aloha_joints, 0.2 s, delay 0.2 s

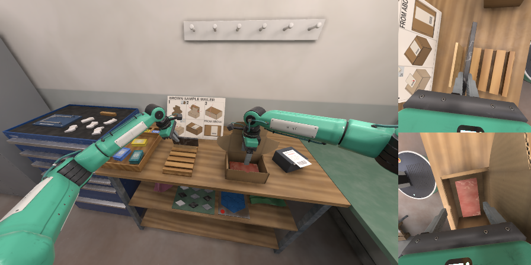R joints 99 29 -103 86 -80 83 -35, 648 -136 133, -3 0 -100, 100 1 -3, 89. L joints 64 40 -52 88 73 -83 125, 719 228 140, 30 -33 -90, -95 -1 -32, 9. Torso joints 633. Base. Camera 144 14 592, 82 13 -56, 15 -99 0
[1.121, 0.700, -0.905, 1.535, 1.271, -1.443, 2.189, 0.08, 1.725, 0.512, -1.799, 1.507, -1.400, 1.441, -0.618, 0.80, 0.633, 0.000, 0.000, 0.000]

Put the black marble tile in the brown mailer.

[1.012, 0.771, -0.897, 1.862, 1.022, -1.260, 2.364, 0.00, 1.779, 0.438, -1.742, 1.493, -1.267, 1.565, -0.554, 0.84, 0.633, 0.000, 0.000, 0.000]
